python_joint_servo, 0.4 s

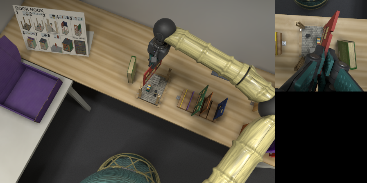R joints 97 29 89 101 106 91 -86, 690 18 379, -15 6 -99, 38 93 0, 3. Torso joints 765. Base. Camera 251 -23 1332, 28 8 -96, 27 -96 0
arm.servo_j([1.698, 0.504, 1.554, 1.754, 1.855, 1.581, -1.503])
arm.gripper.move(0.003)
torso.move(0.765)
base.move(0.000, 0.000, 0.000)

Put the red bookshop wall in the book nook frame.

arm.servo_j([1.681, 0.432, 1.562, 1.703, 1.841, 1.616, -1.714])
arm.gripper.move(0.000)
torso.move(0.763)
base.move(0.000, 0.000, -0.001)
